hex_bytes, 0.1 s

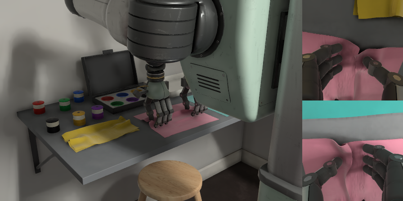R 154 460 1126, 0 100 0, 60 0 -80, 38, tips 0 -29 144, 23 27 147, 0 27 146, -23 27 147. L 13 460 1029, 1 100 0, -60 0 80, 38, tips 0 28 145, 23 -27 146, 0 -27 147, -23 -27 146. Base. Camera 479, 0 35 94, 100 1 0

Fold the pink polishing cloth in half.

800800800800800800C3A80080C8008007F38008007E68008007F2800800800800800800800C488007F380080081A80380080D800800819800800800800
